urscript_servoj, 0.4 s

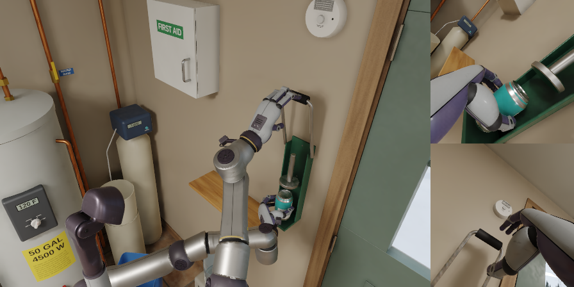R joints -31 7 73 -125 41 90, 530 -237 1592, 94 -28 -20, 19 -6 98, 83, tips 17 1 137, 27 101 138, 6 102 138, -16 102 134. L joints -55 75 25 85 -73 -11, 637 -248 1140, 94 -34 -9, -34 -94 -1, 59, tips 17 -10 137, 26 -85 138, 6 -86 138, -15 -86 134. Camera -270 -483 1988, 72 44 -53, 52 -86 0
servoj([-0.5460, 0.1283, 1.2774, -2.1818, 0.7080, 1.5670]) # right
rq_move(53) # right
set_thumb([0.017, 0.001, 0.137]) # right
set_index([0.027, 0.101, 0.138]) # right
set_middle([0.006, 0.102, 0.138]) # right
set_ring([-0.016, 0.102, 0.134]) # right
servoj([-0.9616, 1.3136, 0.4438, 1.4762, -1.2796, -0.1912]) # left
rq_move(112) # left
set_thumb([0.017, -0.010, 0.137]) # left
set_index([0.026, -0.085, 0.138]) # left
set_middle([0.006, -0.086, 0.138]) # left
set_ring([-0.015, -0.086, 0.134]) # left

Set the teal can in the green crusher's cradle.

servoj([-0.5454, 0.1283, 1.2773, -2.1821, 0.7072, 1.5675]) # right
rq_move(54) # right
set_middle([0.005, 0.102, 0.138]) # right
set_ring([-0.017, 0.103, 0.134]) # right
servoj([-0.9566, 1.3383, 0.4138, 1.4754, -1.2725, -0.1951]) # left
rq_move(147) # left
set_thumb([0.018, -0.023, 0.136]) # left
set_index([0.025, -0.076, 0.137]) # left
set_middle([0.005, -0.082, 0.137]) # left
set_ring([-0.015, -0.084, 0.134]) # left
